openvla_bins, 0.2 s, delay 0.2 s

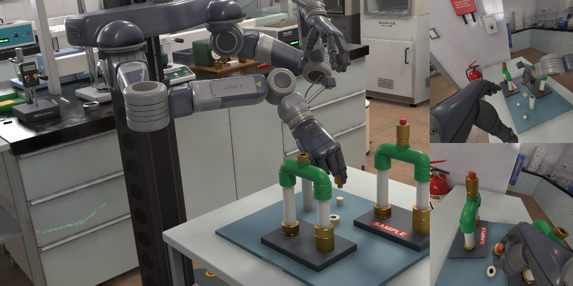R 273 71 1206, 42 82 38, 24 30 -92, 11, tips 15 27 124, 15 64 125, 7 44 66, -10 41 59, -21 41 53. L 265 -199 1405, -20 98 1, -59 -13 80, 96, tips 15 12 123, 21 -106 124, 4 -106 125, -13 -107 122, -28 -104 102. Base. Camera 629, -10 -94 -33

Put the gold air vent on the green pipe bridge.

130 102 106 128 128 128 0 128 128 128 128 128 128 128 128 128 129 129 127 128 128 128 128 128 128 128 128 128 255 128 128 128 128 128 128 128 128 128 128 128 128 128 128 128 128 128 128
